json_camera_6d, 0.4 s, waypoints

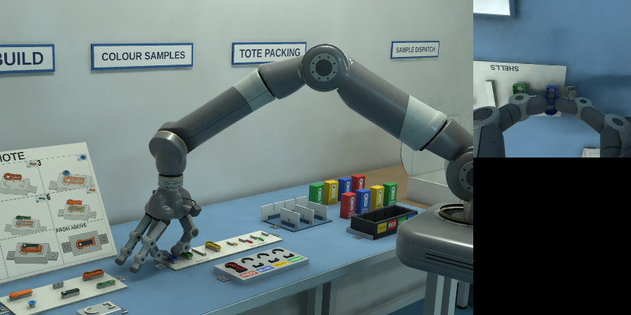R -163 239 1614, -4 97 22, -74 12 -66, 9, tips 0 -18 158, 30 119 161, 0 14 160, -30 120 162. Camera 605, 3 -98 -21
{"arm": {"position": [-0.163, 0.239, 1.614], "rotation": [0.668, 0.188, -0.720, -0.743, 0.120, -0.658], "gripper": 0.009, "thumb": [0.000, -0.018, 0.158], "index": [0.030, 0.119, 0.161], "middle": [0.000, 0.014, 0.160], "ring": [-0.030, 0.120, 0.162]}}

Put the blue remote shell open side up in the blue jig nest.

{"arm": {"position": [-0.160, 0.229, 1.612], "rotation": [0.659, 0.185, -0.729, -0.751, 0.115, -0.651], "gripper": 0.007, "thumb": [0.000, -0.018, 0.157], "index": [0.030, 0.116, 0.164], "middle": [0.000, 0.014, 0.160], "ring": [-0.030, 0.117, 0.163]}}
